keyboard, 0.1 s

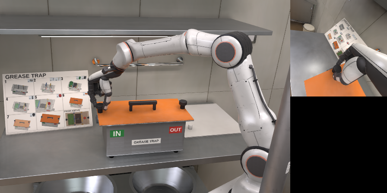R -171 540 1192, -1 100 0, -80 0 60, 17, tips 19 39 177, 23 92 178, 9 63 98, -14 59 88, -31 57 79. Base. Camera 761, 2 38 92, 100 -5 0

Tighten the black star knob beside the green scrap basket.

> z2 thumb 1 -3 0 index 1 3 0
